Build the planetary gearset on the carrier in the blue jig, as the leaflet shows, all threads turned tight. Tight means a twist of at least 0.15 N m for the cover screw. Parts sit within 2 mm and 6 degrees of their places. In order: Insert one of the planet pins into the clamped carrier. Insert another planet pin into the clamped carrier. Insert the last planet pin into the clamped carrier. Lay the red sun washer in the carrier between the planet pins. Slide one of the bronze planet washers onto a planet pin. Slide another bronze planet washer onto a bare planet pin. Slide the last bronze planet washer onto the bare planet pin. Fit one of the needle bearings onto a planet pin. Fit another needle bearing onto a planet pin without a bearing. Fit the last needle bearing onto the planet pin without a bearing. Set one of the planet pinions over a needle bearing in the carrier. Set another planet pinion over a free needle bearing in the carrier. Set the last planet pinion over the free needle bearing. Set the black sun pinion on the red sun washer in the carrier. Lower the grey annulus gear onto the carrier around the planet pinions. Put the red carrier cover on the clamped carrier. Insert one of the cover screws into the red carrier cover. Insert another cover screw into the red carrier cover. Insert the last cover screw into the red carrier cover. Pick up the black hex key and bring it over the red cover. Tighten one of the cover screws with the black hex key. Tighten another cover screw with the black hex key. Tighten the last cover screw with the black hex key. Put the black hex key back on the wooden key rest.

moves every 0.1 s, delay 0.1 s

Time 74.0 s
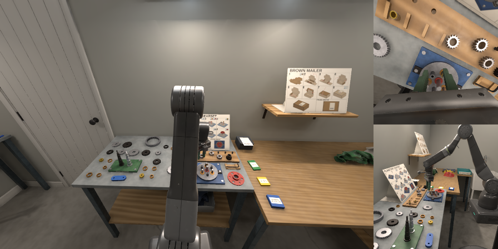C529 R523659412500600500586500551035e502538346

R457508520
R457508520
R457507520
R457508520
R459509519
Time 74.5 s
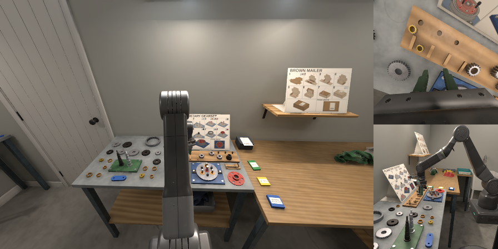C529 R499664423500600500586500551035e490543354

R468511515
R478512510
R489509505
R497505501
R500502499
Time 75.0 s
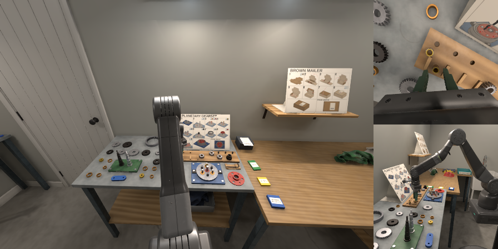C529 R486670429500600500586500551035e482550360

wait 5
R501500499
hold
R501499499
hold
hold
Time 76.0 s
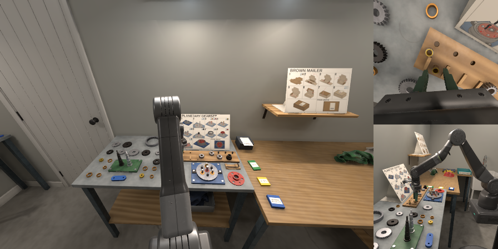C529 R486670429500600500586500551035e482550360

R500504499
R500509499
R500510499
R500507500
R500503499
